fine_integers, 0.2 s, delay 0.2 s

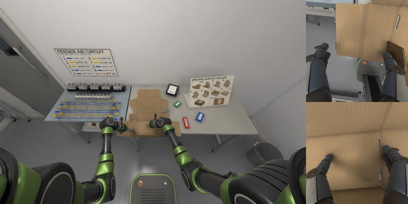R 551 -17 820, 36 -3 -93, 0 -100 3, 121, tips 0 -69 145, 12 68 146, -12 69 146. L 486 245 847, 21 7 -98, 0 -100 -7, 126, tips 0 74 146, 12 -74 147, -12 -74 146. Base. Head 0 52. Camera 105 1 1734, 61 0 -79, 0 -100 0
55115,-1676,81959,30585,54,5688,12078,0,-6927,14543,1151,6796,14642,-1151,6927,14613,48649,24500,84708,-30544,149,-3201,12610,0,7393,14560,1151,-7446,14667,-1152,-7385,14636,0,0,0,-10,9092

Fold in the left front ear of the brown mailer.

54901,-1801,80999,30535,202,5606,10601,0,-6341,14730,1152,6832,14705,-1152,5271,15019,46429,17880,83189,-30634,194,-2292,12610,0,7495,14518,1151,-7437,14674,-1152,-7376,14643,2,-2,0,-26,9103
